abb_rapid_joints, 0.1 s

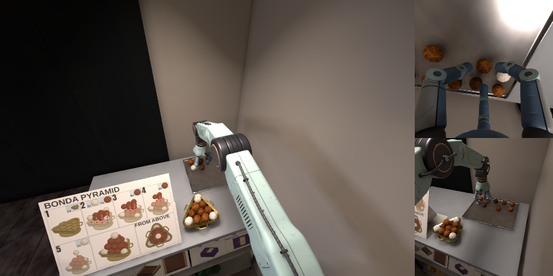R joints 9 61 48 1 63 -72, 666 -110 60, 2 -1 -100, 45 89 0, 47, tips 0 -31 146, 27 16 147, -27 16 146. Torso joints 291. Base. Camera 49 170 739, 72 -37 -59, -46 -89 0
MoveAbsJ [9.0,60.8,47.9,0.8,63.0,-72.3], vmax, fine, tool0;
g_MoveTo 47.0;
Set_thumb [0.0,-31.4,146.4];
Set_index [27.2,15.9,146.5];
Set_middle [-27.4,15.9,146.4];
Set_torso [291.3];
Set_base [0.0,0.0,0.0];

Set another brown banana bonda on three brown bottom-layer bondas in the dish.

MoveAbsJ [9.0,61.7,47.9,0.8,62.1,-72.3], vmax, fine, tool0;
g_MoveTo 41.8;
Set_thumb [0.0,-26.4,146.4];
Set_index [23.2,12.9,146.5];
Set_middle [-23.4,13.9,146.4];
Set_base [-0.1,0.1,0.0];
